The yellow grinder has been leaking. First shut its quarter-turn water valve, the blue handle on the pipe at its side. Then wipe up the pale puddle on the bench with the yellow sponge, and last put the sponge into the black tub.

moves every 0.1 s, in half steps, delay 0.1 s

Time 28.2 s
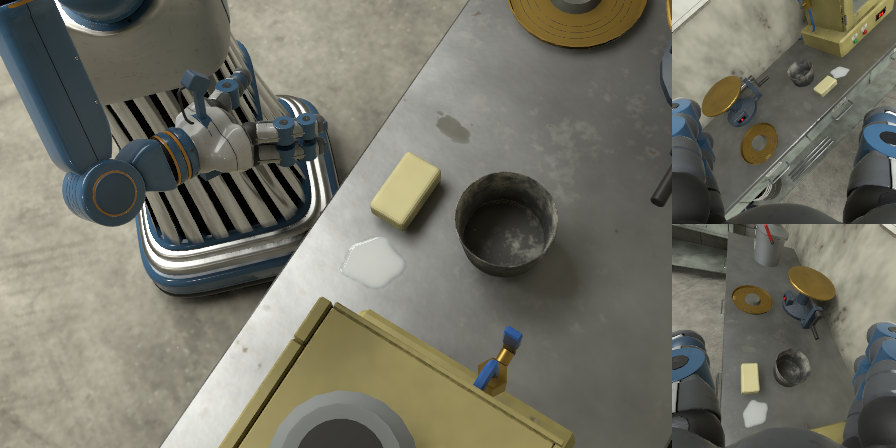C569 R454734372574535558567474430115t500428616i515570617m485570617e393671401 L445720520546539420413537468115t500572616i515429617m485429617e351665555

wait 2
R505504496501502502500
R514512492503506507500
R524520486504512512500
R532526479505516516500
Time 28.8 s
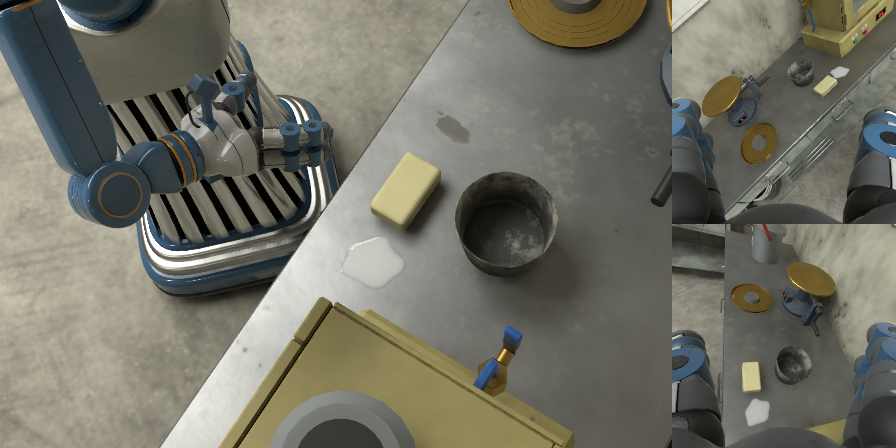C569 R457736370575537555565479427115t500428616i515570617m485570617e393672399 L445720520546539420413537468115t500572616i515429617m485429617e351665555

R540532473505522519500
R549538468508526522500
R557542462512532524500
R563546457513538526500
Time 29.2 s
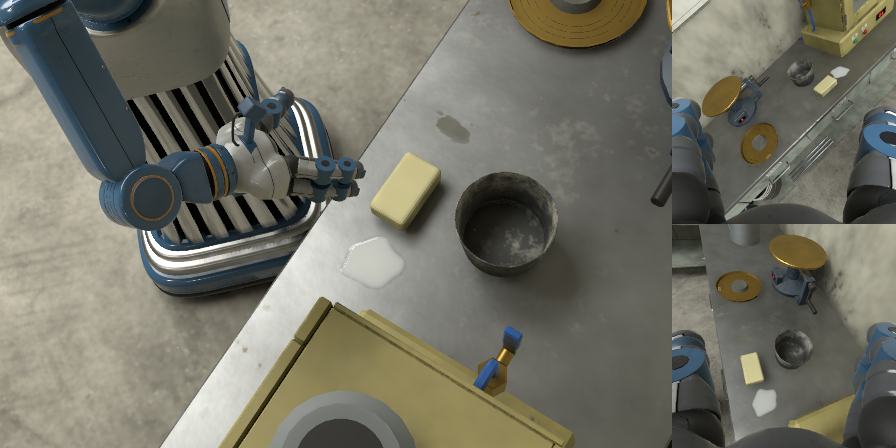C569 R468744363577547543552494415115t500428616i515570617m485570617e396675396 L445720520546539420413537468115t500572616i515429617m485429617e351665555

R568546453514544524500
R571546451516550523500e517520479
R574546448518556522500e518522478
R575544447519562518500e525522480
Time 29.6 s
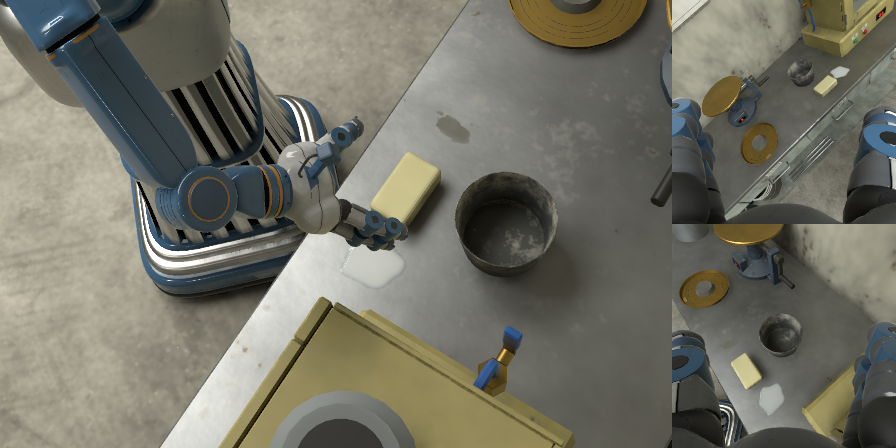C569 R484755353579557521517512402115t500428616i515571617m485570617e401679391 L445720520546539420413537468115t500572616i515429617m485429617e351665555

R577540449523566515500e529524482
R574536451524568511500e530526483
R570532454524572504500e533528487
R565528456524576501500e534528488
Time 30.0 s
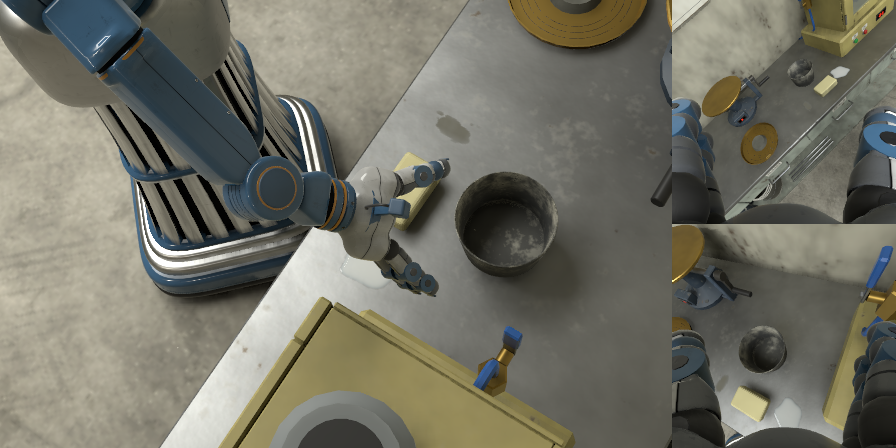C569 R500763342578562492467530410115t500428616i515571617m485571617e408686387 L445720520546539420413537468115t500572616i515429617m485429617e351665555

R558522461525576496500e535530490
R552518466524576491500e535530490
R544516475524574488500e537530491
R535512480523572484500e533530494
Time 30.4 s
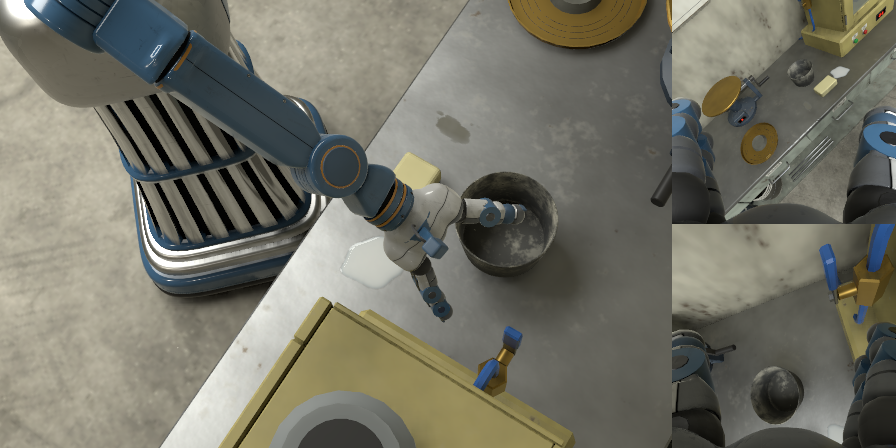C569 R512768335568563462428547449115t500428616i515571617m485571617e416692385 L445720520546539420413537468115t500572616i515429617m485429617e351665555

R527508483519570479500e535532495
R521508491517568479500
R514506499515562477500
R507504502512556477500
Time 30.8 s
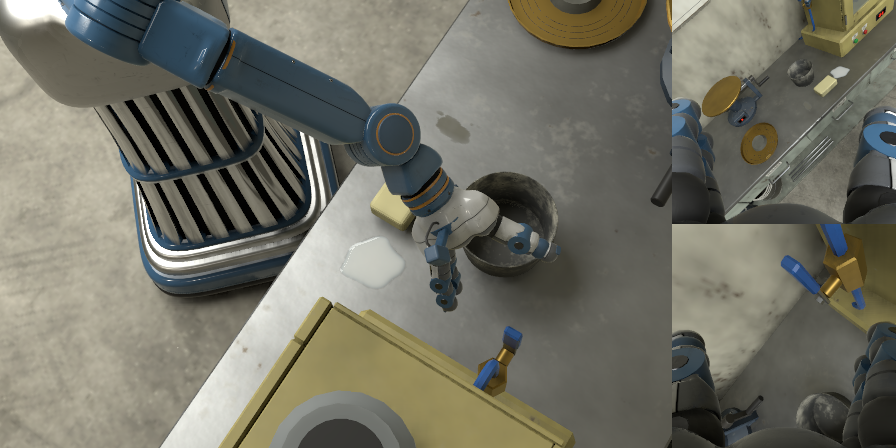C569 R517770333553561440423563496115t500428616i515571617m485571617e424698384 L445720520546539420413537468115t500572616i515429617m485429617e351665555

R503504503509552480500
R501504507509546482500e525524503
R498502510506540485500
R496502508503532488500
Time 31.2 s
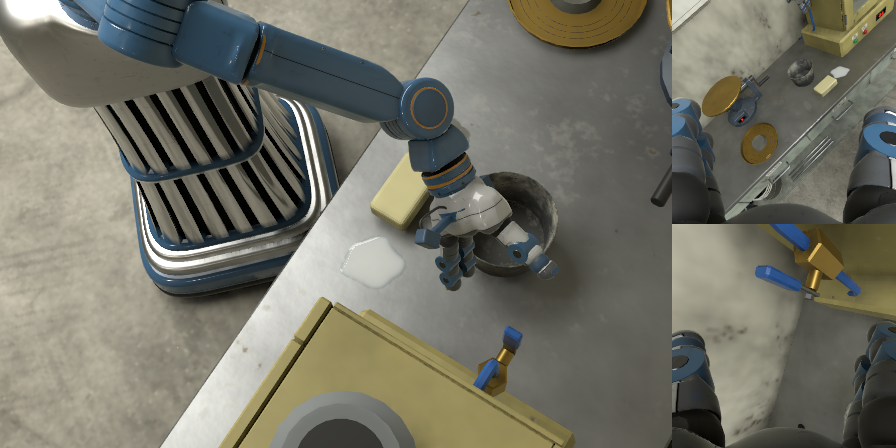C569 R517771334537559428436572526115t500428616i515571617m485571617e429703385 L445720520546539420413537468115t500572616i515429617m485429617e351665555

R498502510501526489500
R495500507501518492500e509510498
R497500503501510494500
hold
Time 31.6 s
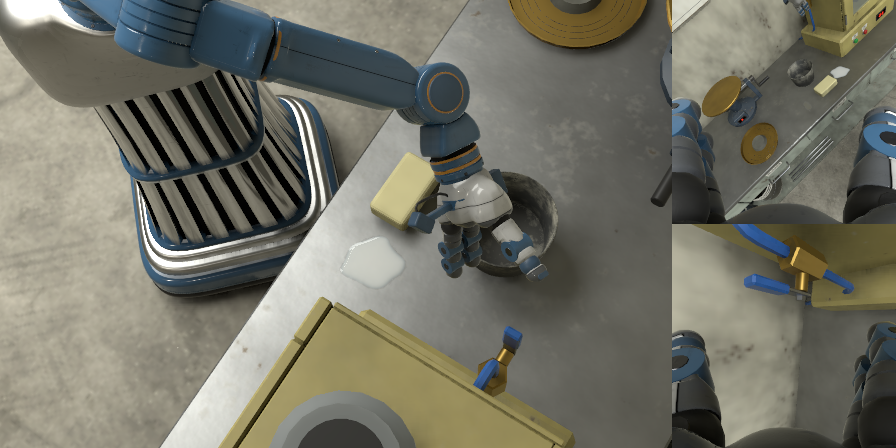C569 R516771336530557424446576535115t500428616i515571617m485571617e431705386 L445720520546539420413537468115t500572616i515429617m485429617e351665555

R500500500500502500500
hold
hold
R506510482i500499500m500499500
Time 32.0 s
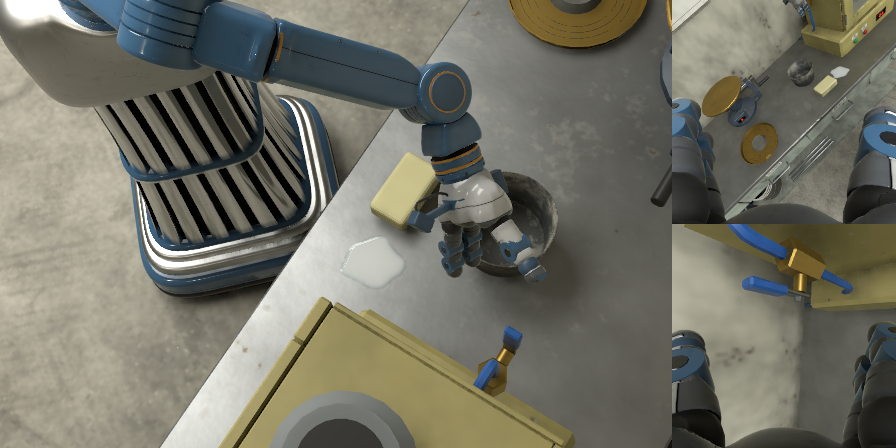C569 R516771336530557423446576536115t500428616i515571617m485571617e432705386 L445720520546539420413537468115t500572616i515429617m485429617e351665555

R511522460t500506500i500493500m500493500
R517534445t500512500i500488500m500488500
R518538439i500489500m500489500
R515538442t500510499i500490499m500490499
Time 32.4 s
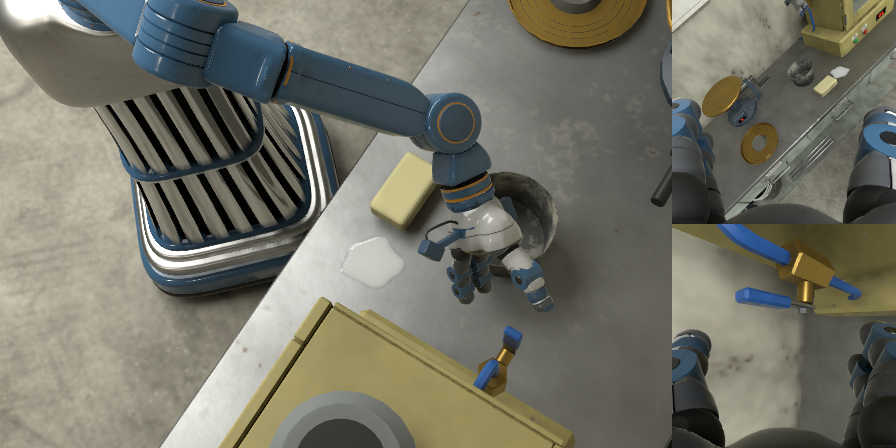C569 R520778325529557424446576536101t500437617i515560618m485560618e435715384 L445720520546539420413537468115t500572616i515429617m485429617e351665555

R506534447500498500500t500504500i500501500m500501500
R492530458t500506501i500495500m500495500
R480522472t500502500i500498500m500499500
R469506497499500496500t500504500m500496500
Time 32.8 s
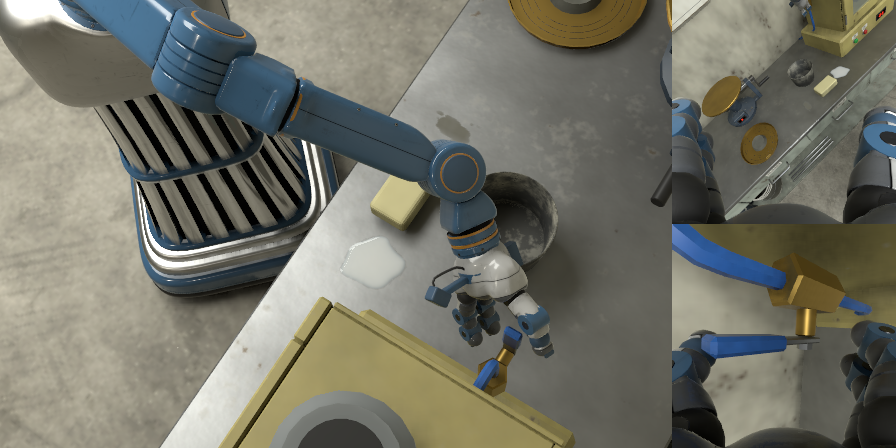C569 R519785316530557424445576535091t500443616i515556618m485556618e436722381 L445720520546539420413537468115t500572616i515429617m485429617e351665555

R456496515498502494500t500499500i500499500m500499500
R445498521495502491500t500510501i500494501m500494501
R444502522493502488500t500518500i500487500m500487500
R445512521493502488500t500523499i500484500m500484500
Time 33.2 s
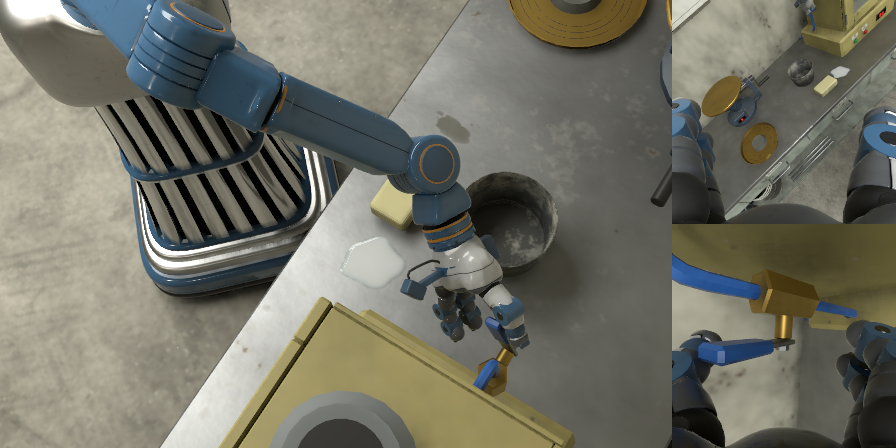C569 R511785321533553422449580532082t500447617i515552618m485552618e430713380 L446720520546539420413537468115t500572616i515429617m485429617e351665555

R451522522494502487500t500517499i500489500m500489500
R458532524494502487500t500492499i500507499m500506499
R463540522494502489500t500488499m500510499
R471540518495500491500t500487498
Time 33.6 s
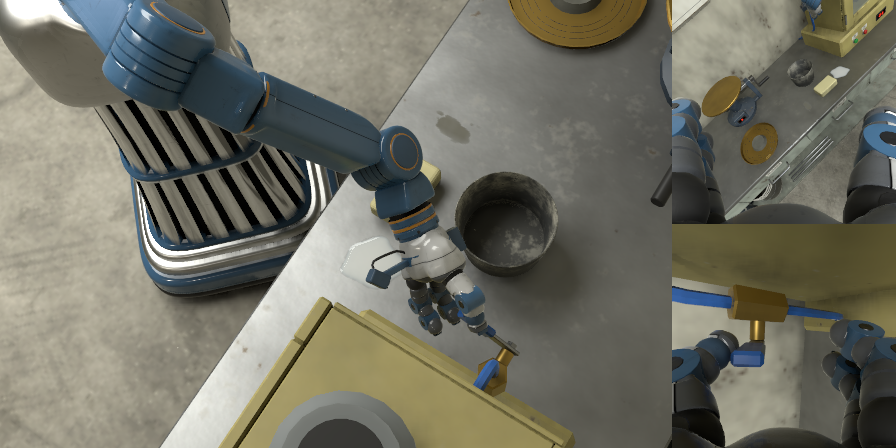C569 R503791325537546419456585529079t500446616i515547618m485547618e427713378 L445720520546539420413537468115t500572616i515429617m485429617e351665555

R479536512495500491500t500494498
R485534510497500493500t500500499
R488532507498500494500t500504501i500501500
R492530506497500497500t500508502
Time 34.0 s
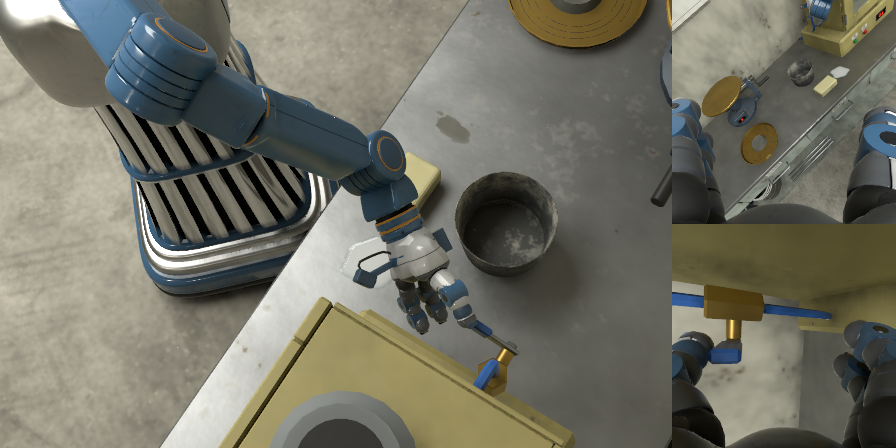C569 R500797327540541418461588526094t500436613i515553617m485552617e427717376 L445720520546539420413537468115t500572616i515429617m485429617e351665555

R492528506497500497500t500510502
R495520504t500512502
Rt500513502
Rt500514502
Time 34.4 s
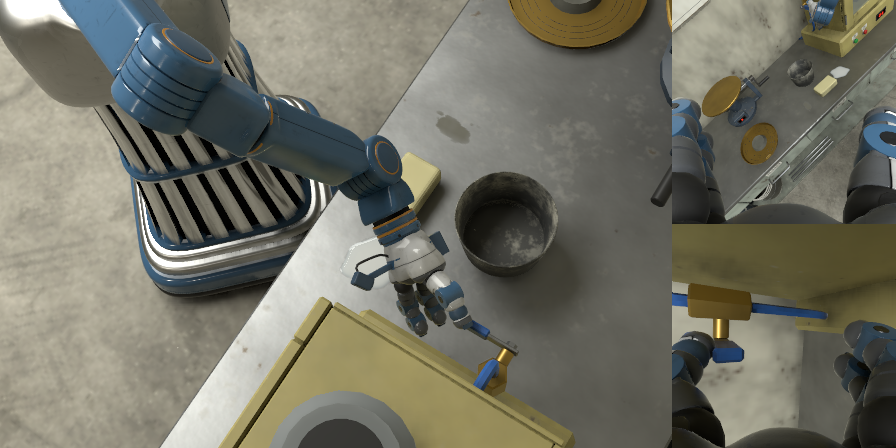C569 R500800327540539417463590524092t500438614i515553617m485552617e427720375 L445720520546539420413537468115t500572616i515429617m485429617e351665555

Rt500515502
R498508507t500516502
R501498527t500517502
R507488551t500518502e503486507
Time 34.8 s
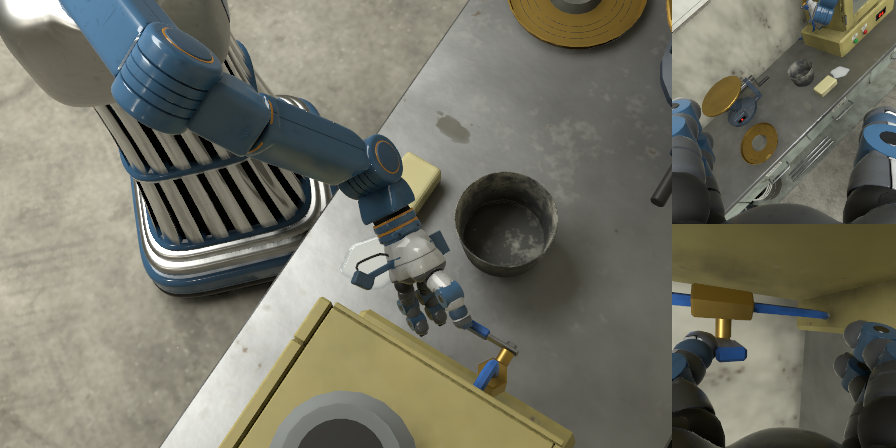C569 R500799329540539417463590524088t500442615i515553617m485552617e428719376 L445720520546539420413537468115t500572616i515429617m485429617e351665555

R513480577498496501500t500516501
R513480587494490502500t500512500
R501496584485476504500t500497500
R486520578475462507500t500491500
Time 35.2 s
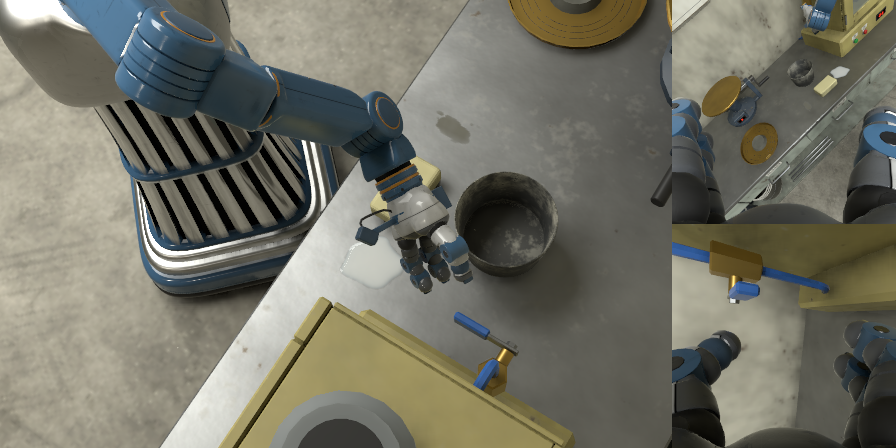C569 R502796346547536419459590516074t500456616i515553617m485552617e429715378 L445720520546539420413537468115t500572616i515429617m485429617e351665555

R476538566469456507500t500489499
R474546554469452507500
R475546548471452508500
R477542544469452507500t500498500
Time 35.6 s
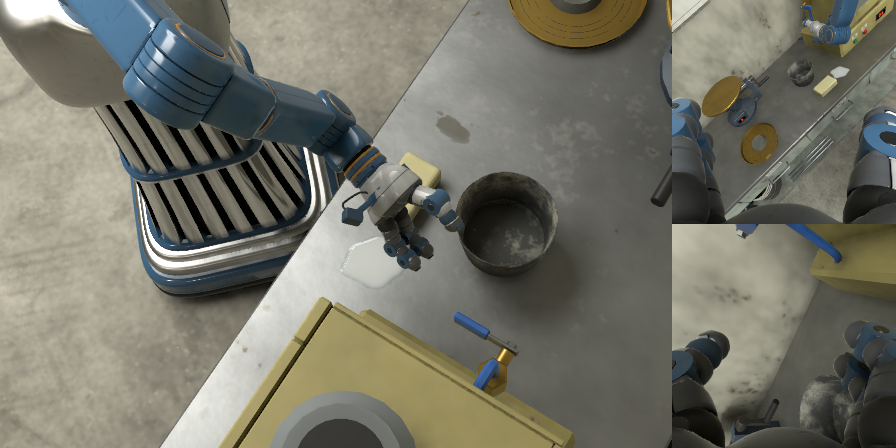C569 R496805359572522434455587480084t500446616i515553617m485553617e430723377 L445720520546539420413537468115t500572616i515429617m485429617e351665555

R477538539469452507500
R478536536471452508500
R479532532471452508500
R483530529469452507500
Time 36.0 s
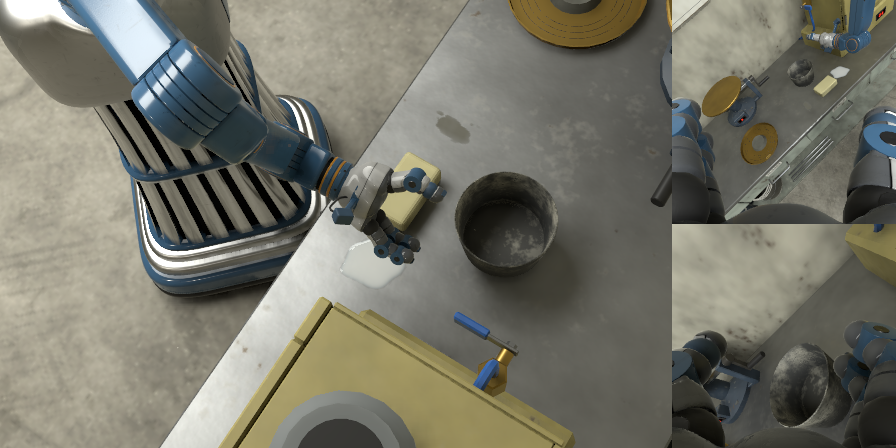C569 R491813367590514460464576446085t500445616i515553617m485553617e430730375 L445720520546539420413537468115t500572616i515429617m485429617e351665555

R484528528469450507500
R486526527468450508500
R487524526469452509500
R486522524471452508500
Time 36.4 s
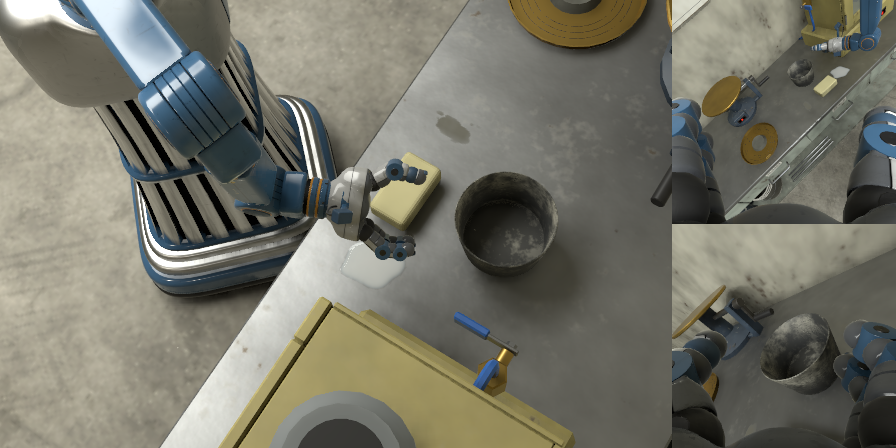C569 R488819373599514492485558420085t500445616i515553617m485553617e431734375 L445720520546539420413537468115t500572616i515429617m485429617e351665555

R488522523471452508500
R488522523471452508500
R489520522469452507500e518504513
R489520522469452507500
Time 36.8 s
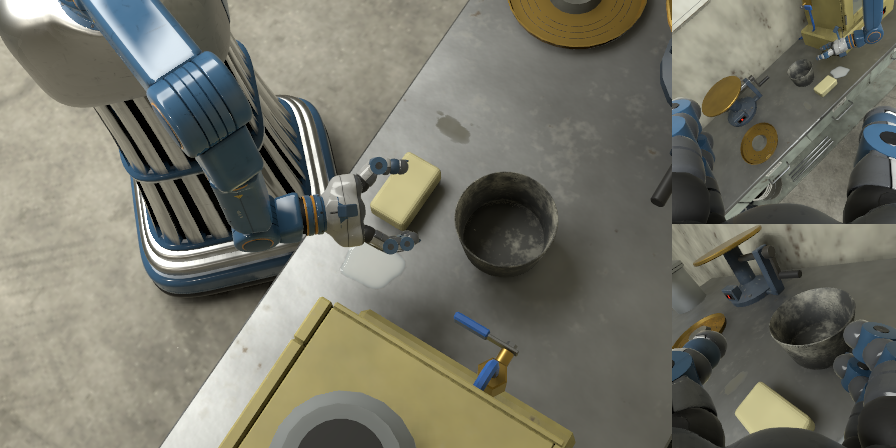C569 R485824378595521524515538409085t500445616i515553617m485553617e434736376 L445720520546539420413537468115t500572616i515429617m485429617e351665555

R489520522471454508500
R488520520471454508500
R489518522469452509500
R491518520469452509500
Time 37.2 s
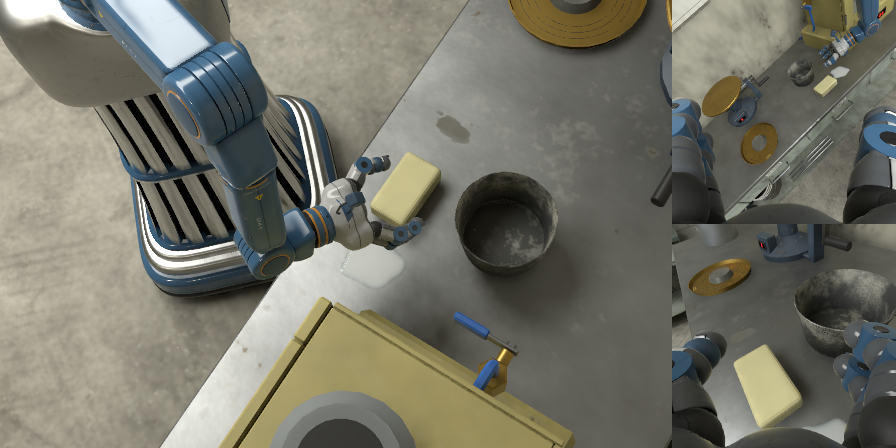C569 R483828383579536550546518413085t500445616i515553617m485553617e438735380 L445720520546539420413537468115t500572616i515429617m485429617e351665555

R491520520469452507500
R489520522471454508500
R492516519473460508500
R493512516478466505500
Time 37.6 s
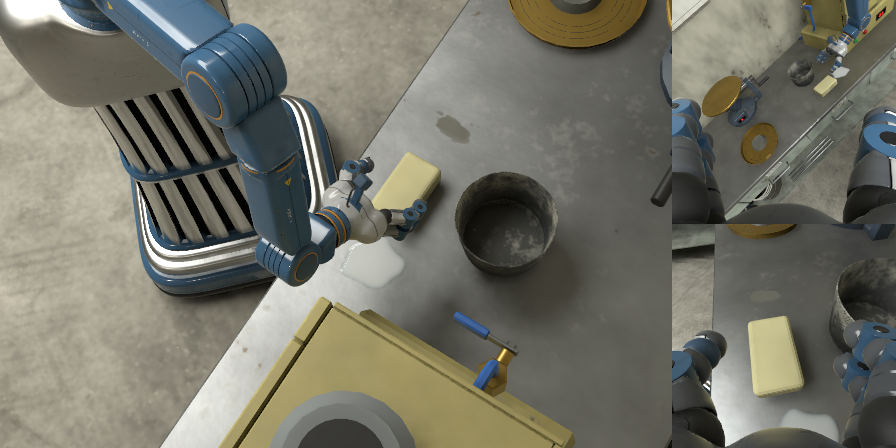C569 R481833387557552564573504431085t500445616i515553617m485553617e444734386 L445720520546539420413537468115t500572616i515429617m485429617e351665555

R494510512483474504500
R496506508488482504500
R498502504494490502500
R500500503
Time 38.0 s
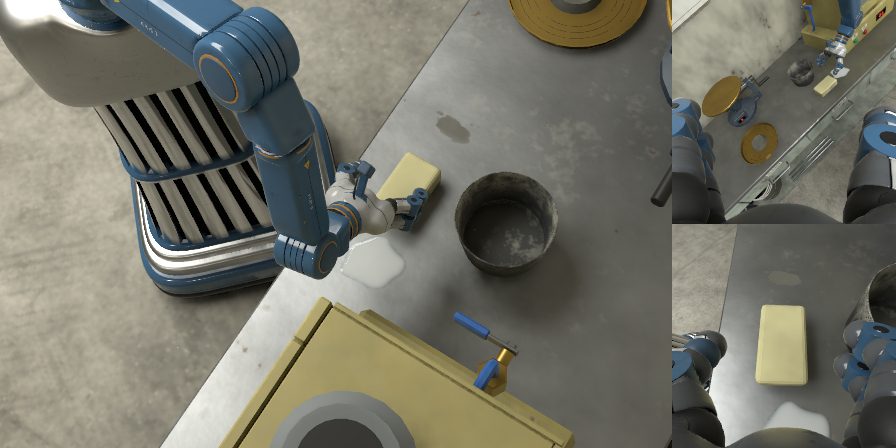C569 R480834389546560566582500443085t500445616i515553617m485553617e446734389 L445720520546539420413537468115t500572616i515429617m485429617e351665555

hold
hold
R506518511
R516540523
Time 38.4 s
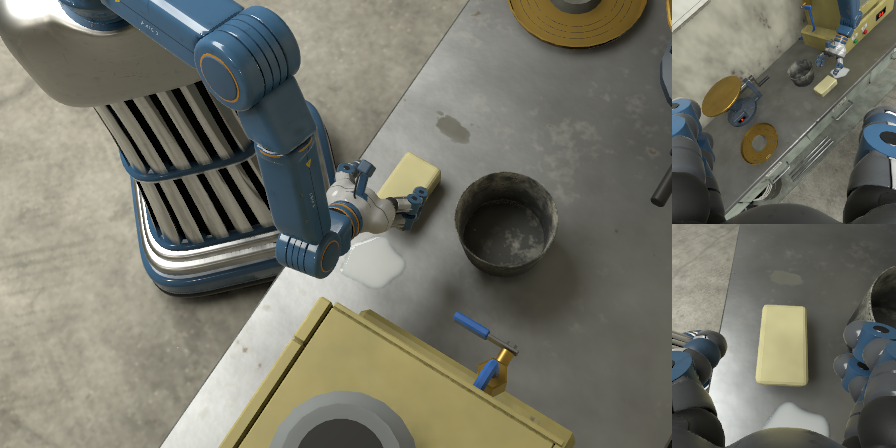C569 R480836390546560566582500443085t500445616i515553617m485553617e447735389 L445720520546539420413537468115t500572616i515429617m485429617e351665555

R521558529
R521568529
R516566523
R509560518
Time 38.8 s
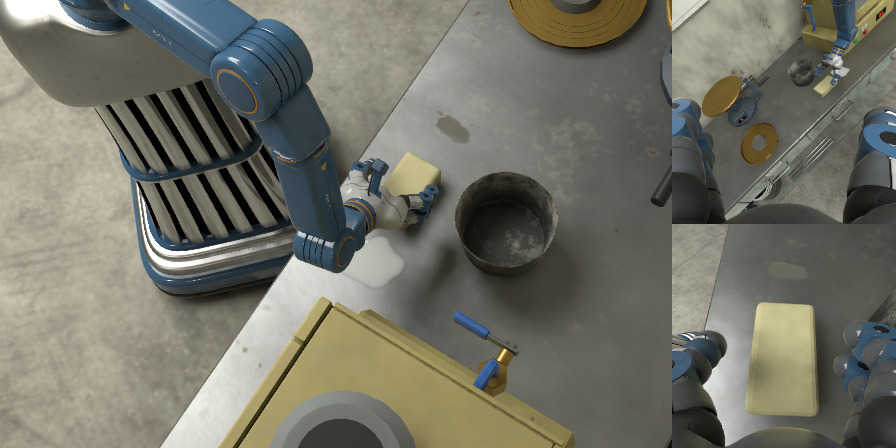C569 R485850396546559566582500443085t500445616i515553617m485553617e449747391 L445720520546539420413537468115t500572616i515429617m485429617e351665555

R506548511
R506534508
R504518505
hold
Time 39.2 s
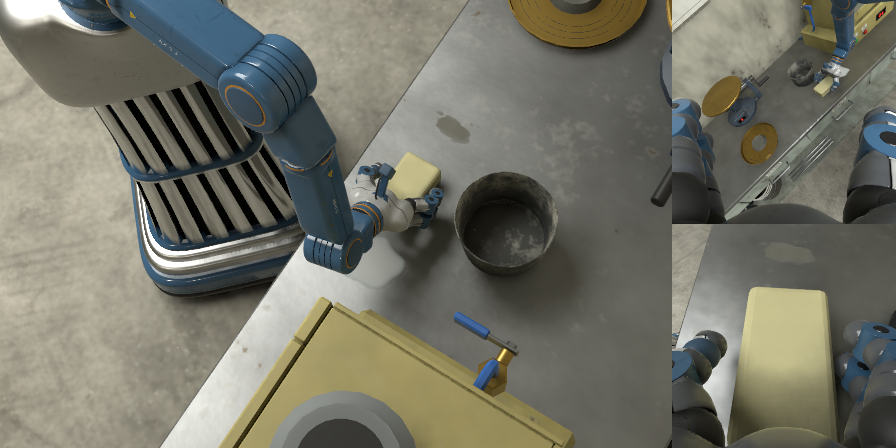C569 R486858398546559566582500443085t500445616i515553617m485553617e448755392 L445720520546539420413537468115t500572616i515429617m485429617e351665555

hold
hold
hold
Rt500503500i500497500m500497500
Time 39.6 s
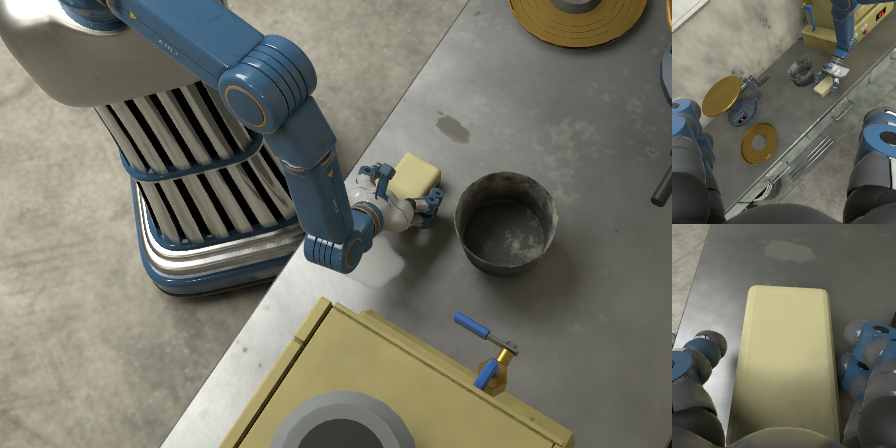C569 R486858398546559566582500443085t500445616i515553617m485553617e448755392 L445720520546539420413537468115t500572616i515429617m485429617e351665555

Rt500508500i500491500m500491500
Rt500512500i500488500m500487500
Rt500512500i500488500m500488500
Rt500512500i500488500m500488500
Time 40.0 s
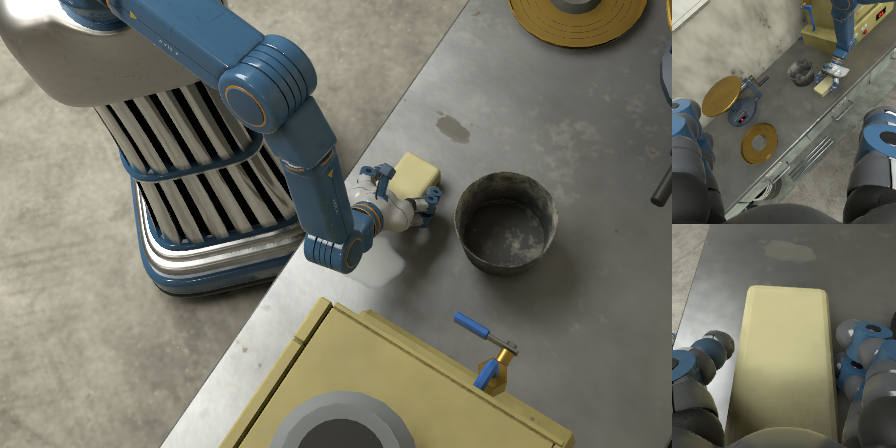C569 R486858398546559566582500443067t500454616i515544617m485544617e448755392 L445720520546539420413537468115t500572616i515429617m485429617e351665555

Rt500512500i500488500m500488500
Rt500512500i500489500m500488500
Rt500505499i500496499m500496499
Rt500510497i500492498m500491498
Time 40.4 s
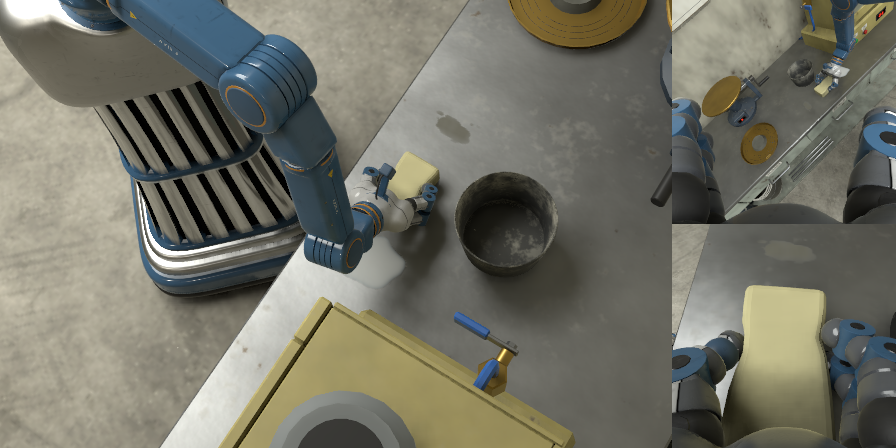C569 R486858398546559566582500443051t500462617i515535618m485537618e448755392 L445720520546539420413537468115t500572616i515429617m485429617e351665555

Rt500514496i500489497m500488497
R499498498500502500500t500514496
R497488497500508500500
R495476494500516500500t500510497i500492498m500490497
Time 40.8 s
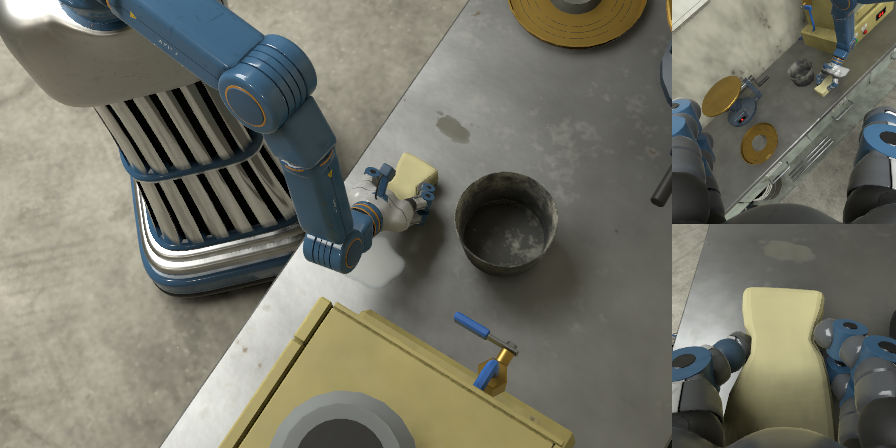C569 R486857397548560565580500441040t500469615i515530617m484533617e448753392 L445720520546539420413537468115t500572616i515429617m485429617e351665555

R492472491500524500500t500509497i500492498m500490497
R490476488500530500500
R489482486500532500500
R490490485500534500500t500506498i500495498m501492498
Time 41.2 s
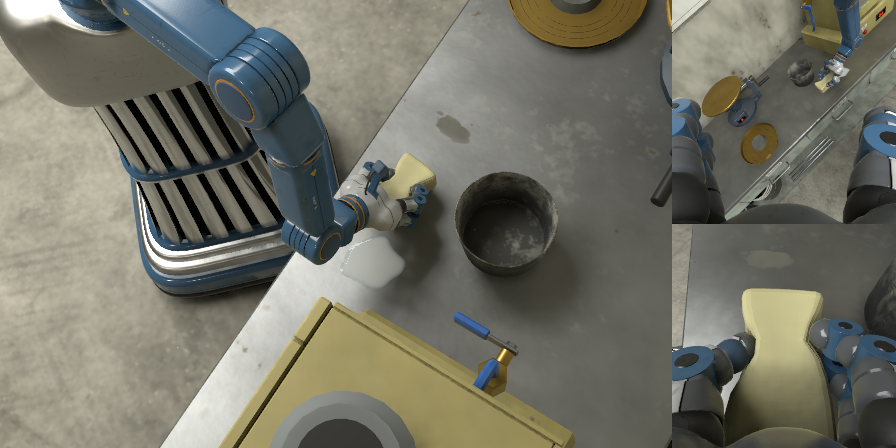C569 R484852395560560553566500425036t500471614i515527616m484531617e447745389 L445720520546539420413537468115t500572616i515429617m485429617e351665555

R492494486502536499500t500505499i500497499m501493499
R489496486500536500500t500504499m500494499
R489498486500534500500i500498500m500495499
R489498486500534500500t500503500i500498500
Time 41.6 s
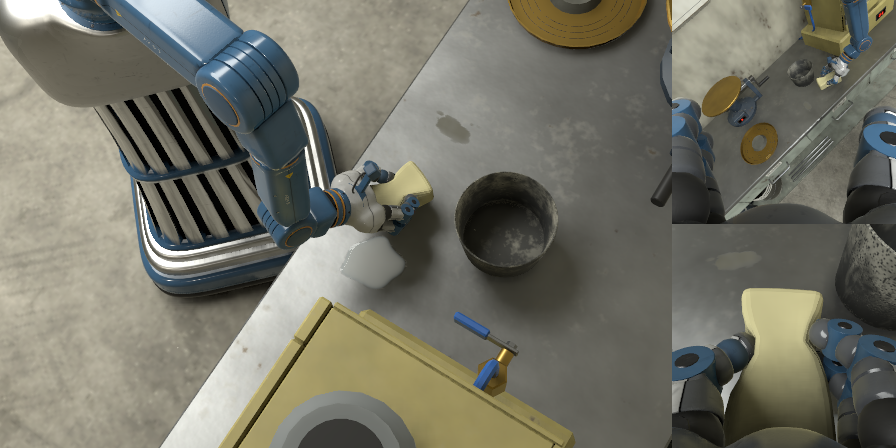C569 R482851392572559535543500410037t500470615i515527617m484531617e444742385 L445720520546539420413537468115t500572616i515429617m485429617e351665555

R490500488500536500500i500499500m500496499e499498498
R490500488500536500500t500503499e499498498 Le501498502
R490500488500534500500t500503499e497500497
R489500486500536500500t500503499i500498499m501496499 Le499504498
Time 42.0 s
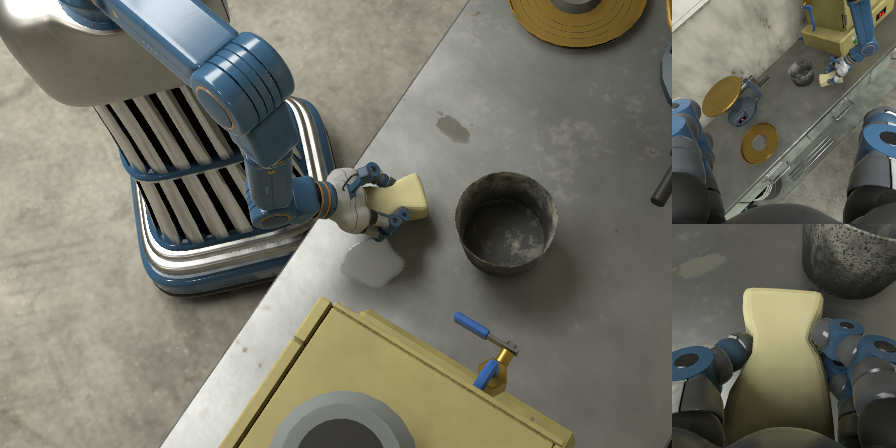C569 R479851389579559514518500402041t500467616i515529617m484532618e443741385 L445720520546539420413537468115t500572616i515429617m485429617e352664555

R490502485500536500500
R492502486500536500500t500505499m501495499
R492500486500536500500t500506499i500496499m500494499
R490502488500534500500t500507498i500495499m500493498
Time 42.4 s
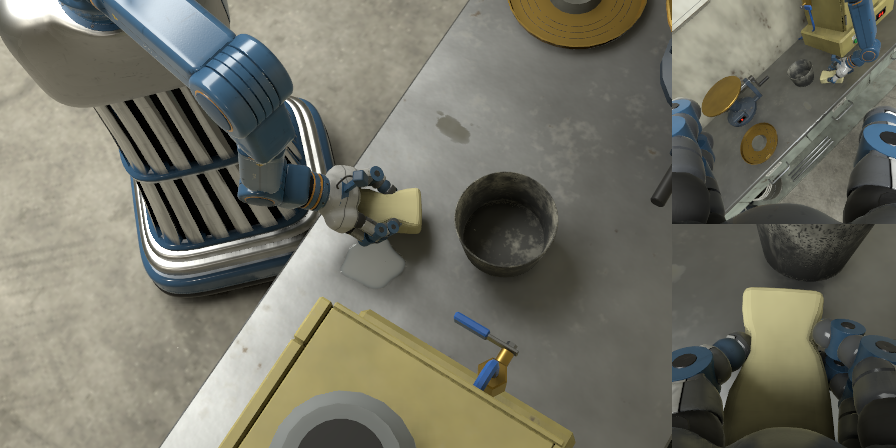C569 R477851386580560492490500401042t500467616i515530617m485533618e443742384 L445720520546539420413537468115t500572616i515429617m485429617e351665555

R489504486500534500500
R489506486500536500500i500496499
R492508486500536500500t500505499m500494499
R492510486500534500500i500497499
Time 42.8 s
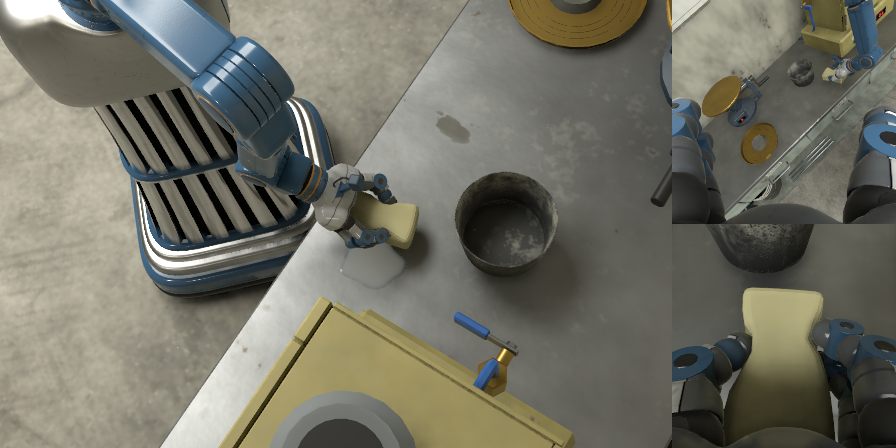C569 R475853383575560471464501407041t500467616i515529617m484532618e443744385 L445720520546539420413537468115t500572616i515429617m485429617e351665555

R491516489500528500500m500495499
R492524491500524500500t500504499i500498499
R495526491500518500500
R496522495500512500500m501495499
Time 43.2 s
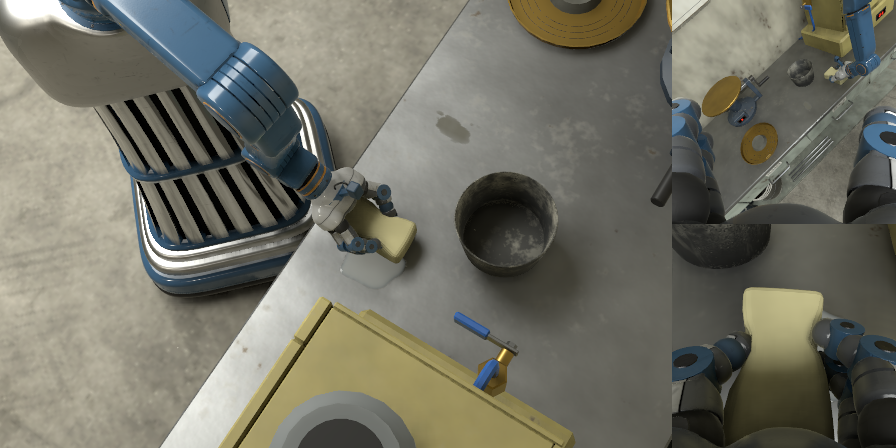C569 R474857381568560458447501415042t500467616i515530618m484533618e444750385 L445720520546539420413537468115t500572616i515429617m485429617e351665555

R497512497t500504499
hold
Rt500506498
Ri499496499m499494498
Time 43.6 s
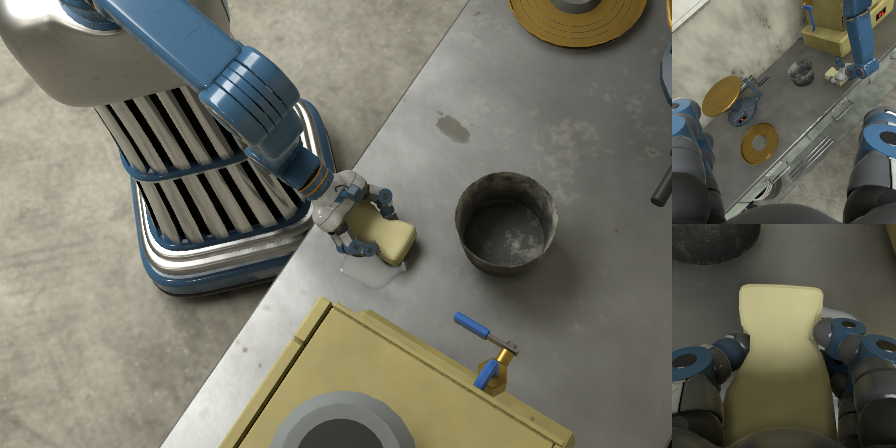C569 R474858380567560456445501416043t500466616i516530617m486533618e444751386 L445720520546539420413537468115t500572616i515429617m485429617e351665555

R497502497t500507498
R490502485
R479502471t500507498m499494498
R474502462i499495498
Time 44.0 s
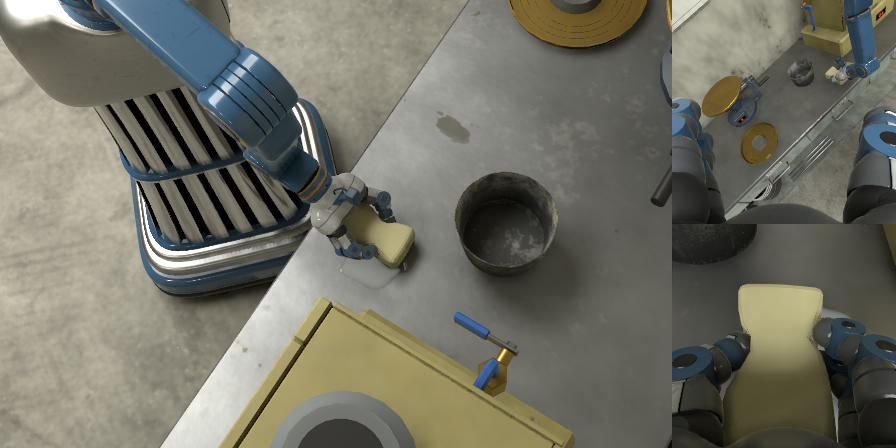C569 R472859377567560456445501417041t500467616i516530617m485532617e442751384 L445720520546539420413537468115t500572616i515429617m485429617e351665555

R473502460i499495499
R472502459
R473500460t500507498m500494499
R479500458e490496490
